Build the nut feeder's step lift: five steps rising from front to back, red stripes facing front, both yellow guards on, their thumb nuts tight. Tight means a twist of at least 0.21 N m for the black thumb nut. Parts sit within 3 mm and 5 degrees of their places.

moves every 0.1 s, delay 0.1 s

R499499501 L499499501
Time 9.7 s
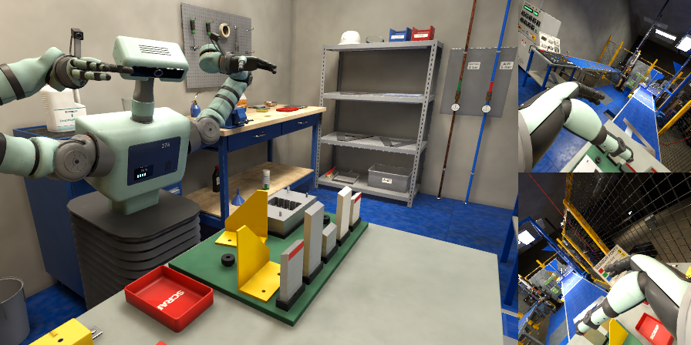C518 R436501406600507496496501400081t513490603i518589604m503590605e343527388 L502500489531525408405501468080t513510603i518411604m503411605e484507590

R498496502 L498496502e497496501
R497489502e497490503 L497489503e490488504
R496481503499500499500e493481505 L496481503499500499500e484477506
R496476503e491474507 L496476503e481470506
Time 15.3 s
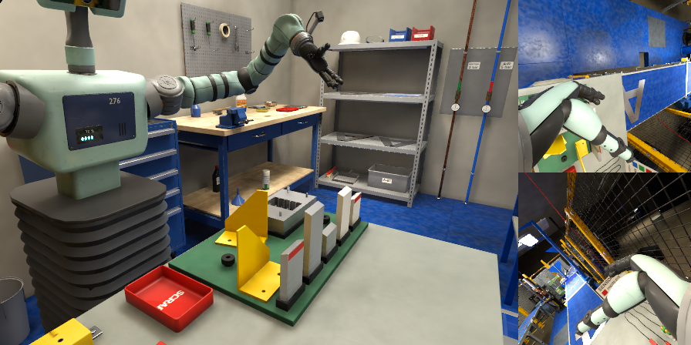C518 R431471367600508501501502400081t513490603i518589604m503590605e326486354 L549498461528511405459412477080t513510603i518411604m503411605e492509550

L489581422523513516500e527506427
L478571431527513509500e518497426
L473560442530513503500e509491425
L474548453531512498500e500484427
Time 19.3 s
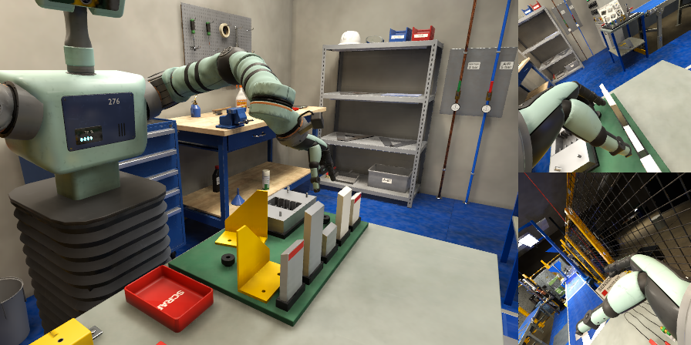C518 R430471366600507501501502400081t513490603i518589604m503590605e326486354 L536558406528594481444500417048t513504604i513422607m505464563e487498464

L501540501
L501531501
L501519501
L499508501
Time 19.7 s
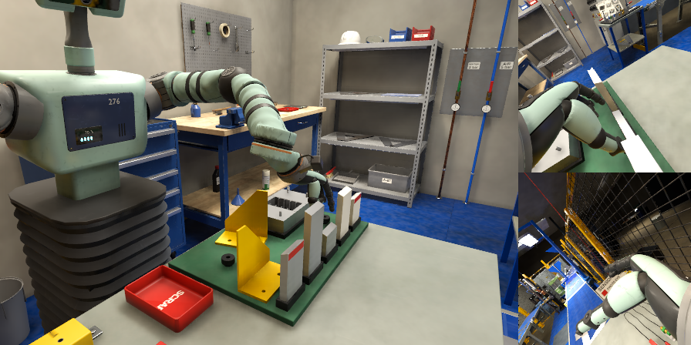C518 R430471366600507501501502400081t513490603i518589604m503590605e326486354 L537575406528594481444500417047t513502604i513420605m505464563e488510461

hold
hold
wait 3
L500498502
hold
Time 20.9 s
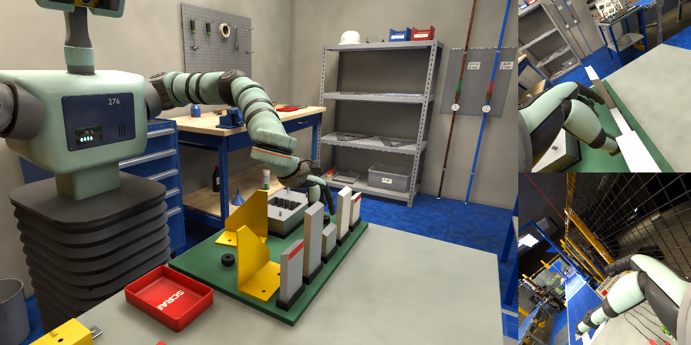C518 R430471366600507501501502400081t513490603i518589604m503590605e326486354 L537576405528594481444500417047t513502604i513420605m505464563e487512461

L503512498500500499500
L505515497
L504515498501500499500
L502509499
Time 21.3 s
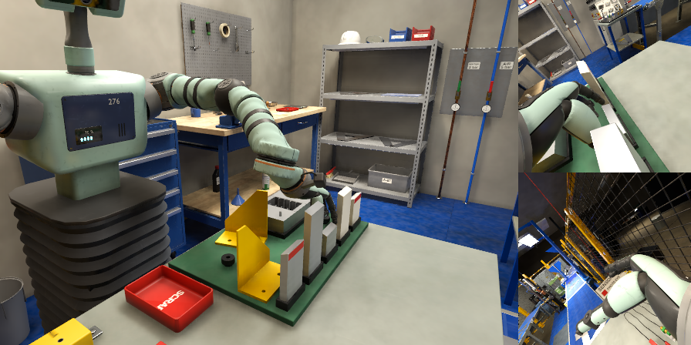C518 R430471366600507501501502400081t513490603i518589604m503590605e326486354 L539582404529594482444501417047t513502604i513420605m505464563e485517458

hold
hold
hold
Lt500497500i500504500
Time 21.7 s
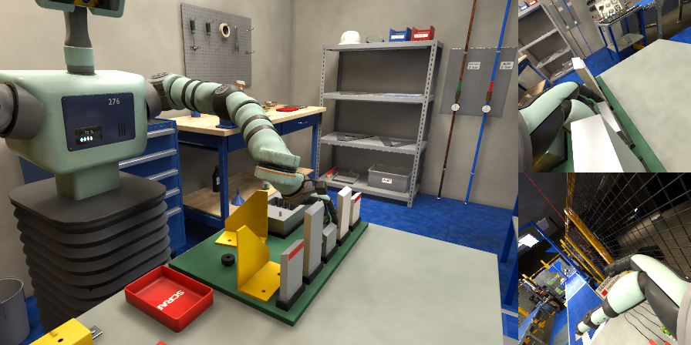C518 R430471366600507501501502400081t513490603i518589604m503590605e326486354 L539584404529594482444502417047t513502604i513420605m505464563e483520456

Lt500494500i500507500
Lt500494500i500507500
Lt500494500i500507500
Lt500495500i500502500
Lt500495500
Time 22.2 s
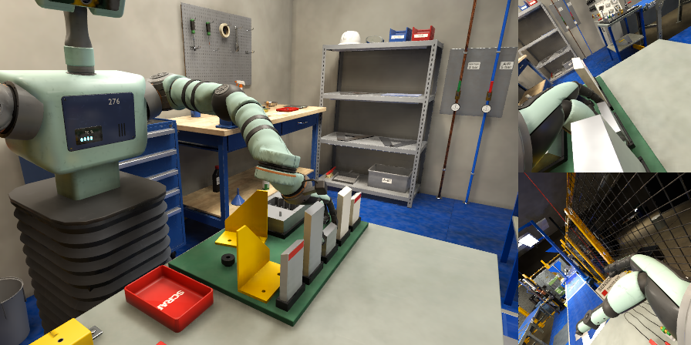C518 R430471366600507501501502400081t513490603i518589604m503590605e326486354 L539584403529594482444502417038t513496604i513426605m505464563e484520456

Lt500497500i500506500
Lt501485499i501519499m500500498
Lt501473496i502531495m500500497
Lt502467493i503535492
Lt502466492i503535491m500500497
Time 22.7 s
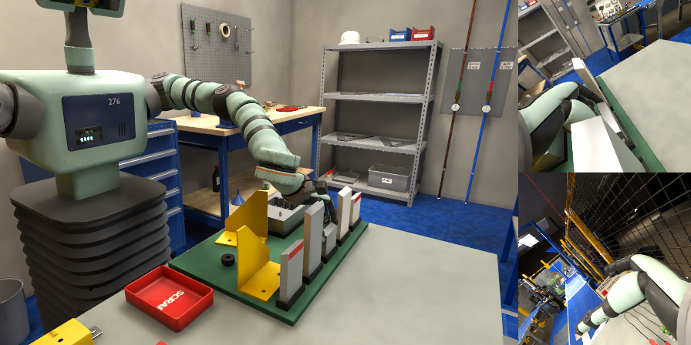C518 R430471366600507501501502400081t513490603i518589604m503590605e326486354 L539584404529594482444502417034t513493604i513429605m505464560e484520456

Lm500500497
hold
L499497502m500500497
L499494502
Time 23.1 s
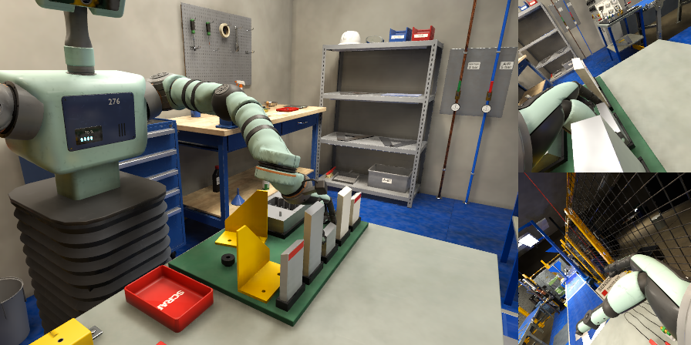C518 R430471366600507501501502400081t513490603i518589604m503590605e326486354 L539584403529594482444502417034t513493604i511429605m505464557e484520456

L499488502
L498480503m500500498
L496471507
L493463512
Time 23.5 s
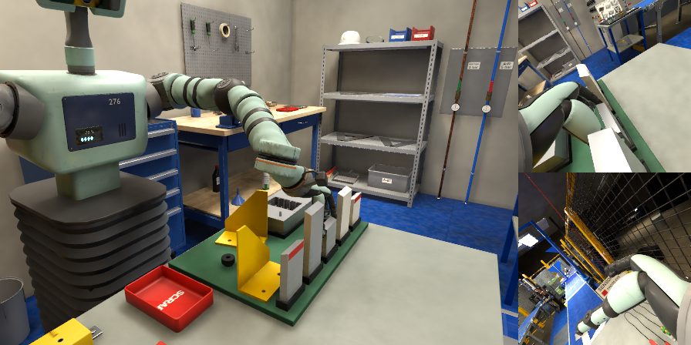C518 R430471366600507501501502400081t513490603i518589604m503590605e326486354 L539579404529594482444502417034t512493604i511429605m505464555e485517457

L489461522499499501500t502466492m500499499
L485463531e517463535
L480469539
L477476545500500502500
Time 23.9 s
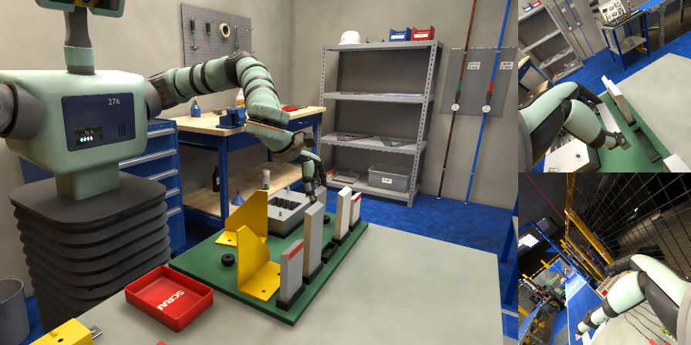C518 R430471366600507502501502400081t513490603i518589604m503590605e326486354 L535565412529594481444501417034t512493604i511429605m505463554e491500469

L474485548
L472494549
L472501549
L473506548
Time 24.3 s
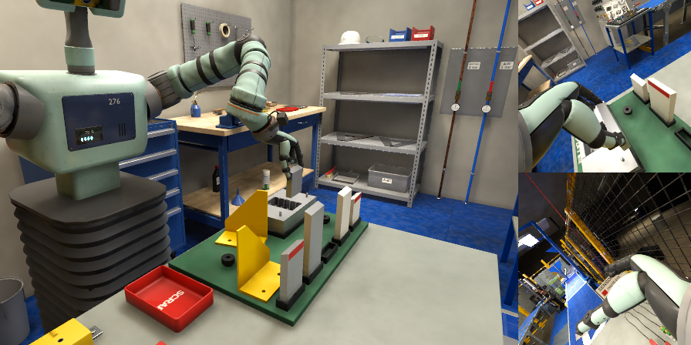C518 R430471366600507502501502400081t513490603i518589604m503590605e326487354 L522559435528594480444500417034t512493604i511429605m505463553e496488488

L476510544
L480514538
L485515527t501466492m500500499
L490514517
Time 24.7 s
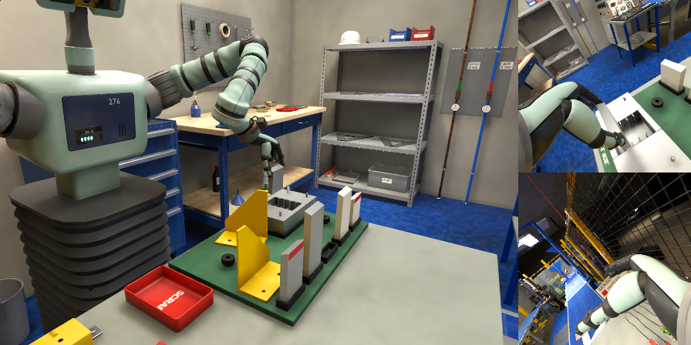C518 R430471366600507502501502400081t513490603i518589604m503590605e326487354 L513565453528594481444500417034t512493604i511429605m505463553e498487502

L494510508
L498504503500500500500
L499501501
hold
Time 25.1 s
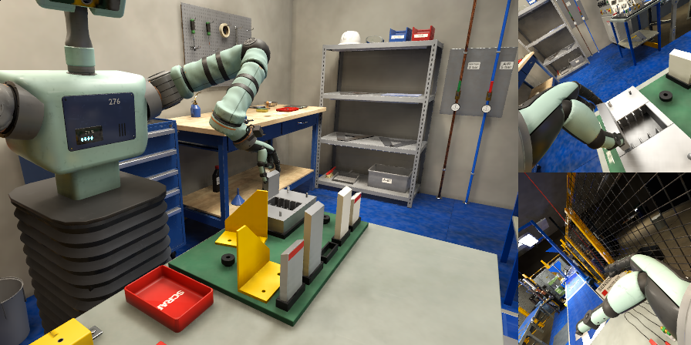C518 R430471366600507501501502400081t513490603i518589604m503590605e326486354 L512569455528594481444500417034t510493604i511429605m505463552e499489504

hold
L499497502
hold
L500499501
L500502501
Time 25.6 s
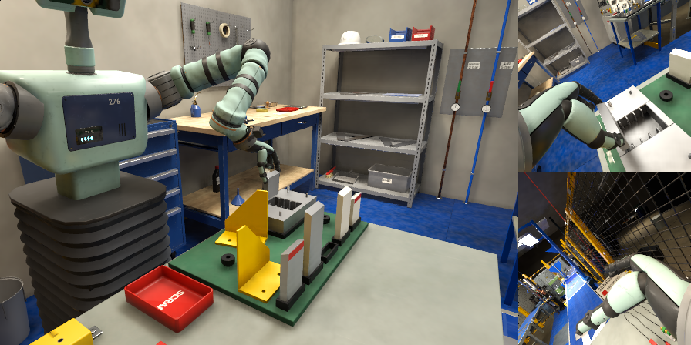C518 R430471366600507501501502400081t513490603i518589604m503590605e326486354 L511570456528594481444500417034t510493604i511429605m505463552e499490504

L500503501
L500503501
L499503501
L499503501
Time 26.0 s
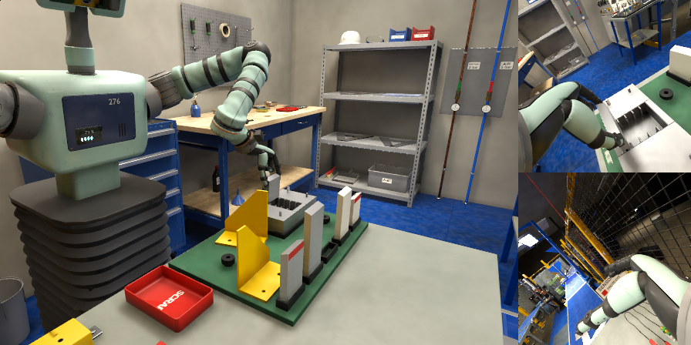C518 R430471366600507501501502400081t513490603i518589604m503590605e326486354 L512572456528594481444500417034t510493604i511429605m505463552e500491503

L499503501
L499503501
L499503501
L498503501500501499500
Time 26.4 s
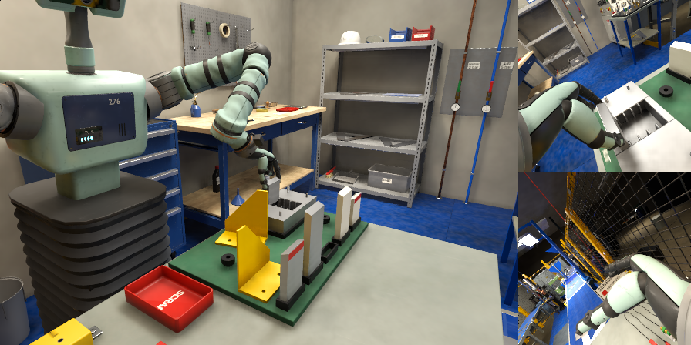C518 R430471366600507501501502400081t513490603i518589604m503590605e326486354 L512575455528594481444500417034t510493604i511429605m505463552e500493503

L498502501
L498502501500500499500
L499503501
L499503501
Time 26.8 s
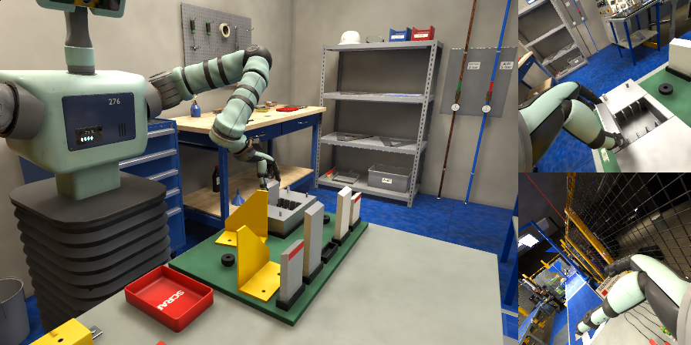C518 R430471366600507501501502400081t513490603i518589604m503590605e326486354 L512577455529594481444501417034t510493604i511429605m505463552e501494501

L499503501
L499503501500500499500
L498503501
L498503501
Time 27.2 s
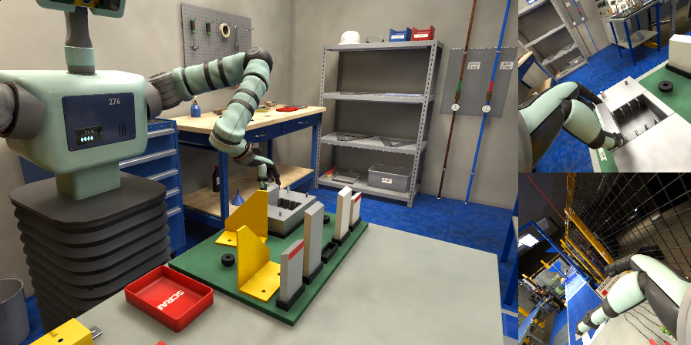C518 R430471366600507501501502400081t513490603i518589604m503590605e326486354 L512579455530594481444501417034t510493604i511429605m505463552e501496500

L499503501
L499502501
L499500501
hold
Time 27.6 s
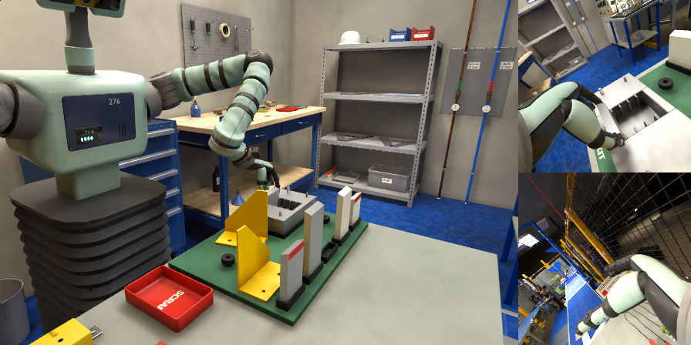C518 R430471366600507501501502400081t513490603i518589604m503590605e326486354 L511582455530594481444501417034t510493604i511429605m505463552e501498499

hold
Lt501477497i504524497
Lt500495500i501506500
L499497501t500501500i500499500
L499496501t500501500i499499500
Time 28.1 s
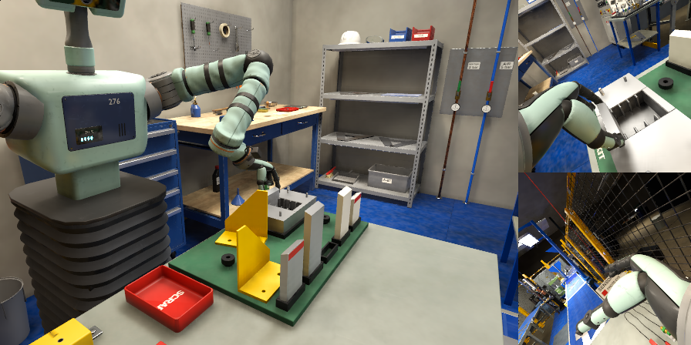C518 R430471366600507501501502400081t513490603i518589604m503590605e326486354 L511582455530594481444501417035t510493604i511428605m505463552e501498499

L497490503t500501500i499498500
L495484504t500502500i500498500
L493482505t501507500i501494500m500501502e498491507
L494483505t502508500i502492500m500500505e498492507
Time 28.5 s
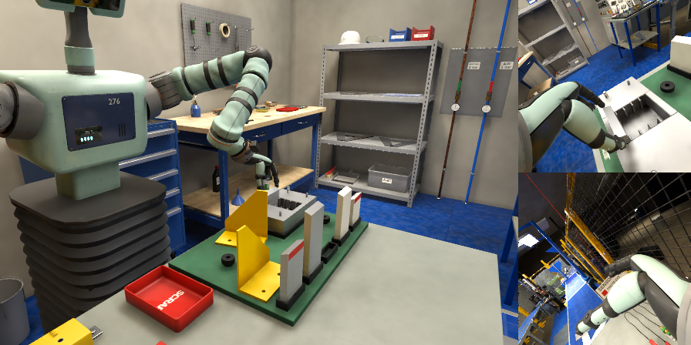C518 R430471366600507501501502400081t513490603i518589604m503590605e326486354 L510577456530593481444501417040t510496604i510425605m505463552e501495501

L497489503t502505500i502495500m500500506
Li501499500m500499506
Lt501499500m500500505
hold
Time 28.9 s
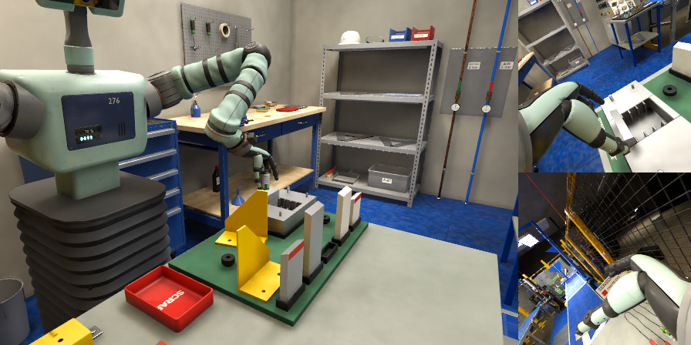C518 R430471366600507501501502400081t513490603i518589604m503590605e326486354 L509574457530593481444501417049t512503604i512420605m505463559e500492503

L501498501501501500500t500497500i500504500m500501502
L509497498502507501500t500492500i500509500
L519496495502515503500t500488500i500513500m500500501
L529495492503524504500t500488500i500513500
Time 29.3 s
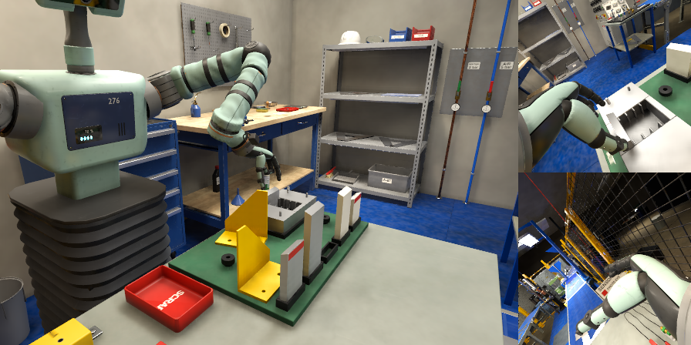C518 R430471366600507501501502400081t513490603i518589604m503590605e326486354 L511573456528594481440502420043t512499604i512424605m505464562e500492503

L537494490505531505500t500489500i500512500
L541493489506534504500t500491500i500505500
L542493488506534504500t500492500i500505500
L542493487506534503500t501496499i501507499m500500499
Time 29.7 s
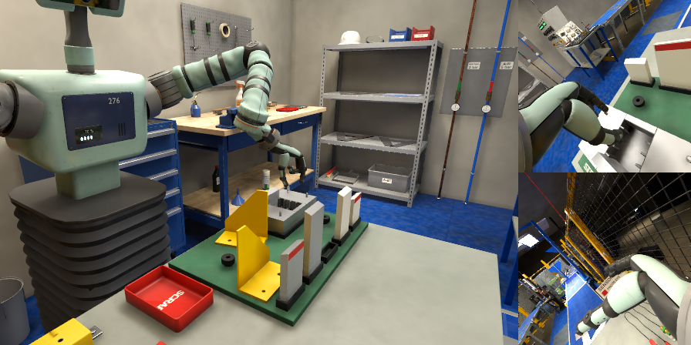C518 R430471366600507501501502400081t513490603i518589604m503590605e326486354 L528571451510598481409501459021t512485605i512438605m505463562e500491512

L542493486506535502500t500501500i500502500m499500500
L542493487507535501500t500498500i500502500m499500500
L541493487507534499500t501487497i502511497m500500499
L540493486506534498500t500499500i500499500m500500501
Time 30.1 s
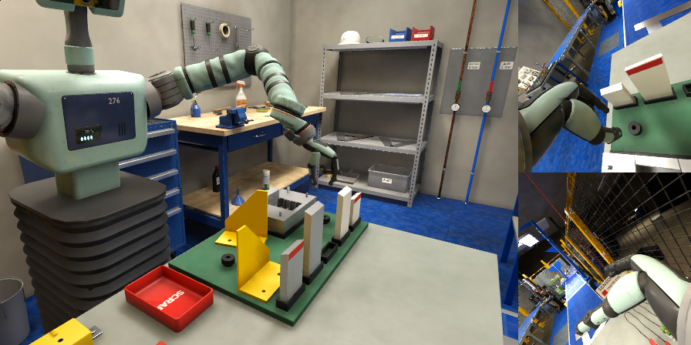C518 R430471366600507501501502400081t513490603i518589604m503590605e326486354 L544570445499599489400499504018t513483604i513441605m505463562e500493515

L538495487506533498500t500501501
L531501490505526497500m500500501
L521508493503518497500
L510506497501510498500t500501500
